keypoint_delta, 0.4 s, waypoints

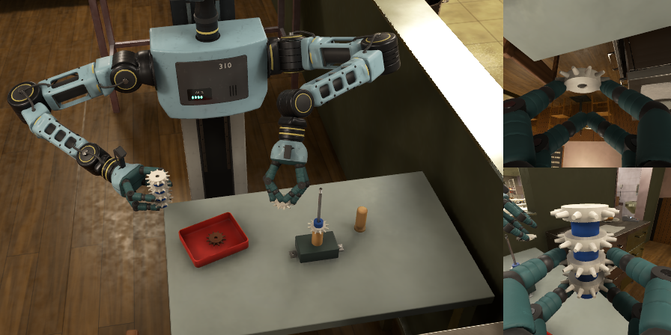R -238 929 971, 81 3 -59, -59 1 -81, 40, tips 19 -29 130, 19 27 130, -19 17 130, -19 -18 131. L 50 940 969, -13 77 -63, 98 0 -20, 33, tips 19 20 132, 19 -29 132, -19 -6 127, -19 5 127. Base. Camera 1200, -2 66 75, 100 3 0

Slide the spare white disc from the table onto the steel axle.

R500500501492500487509500511t499515496i501474491m501486495r502516494 L575469545500500503528501490t500479492i500531489m500513493r500487493 B500500500
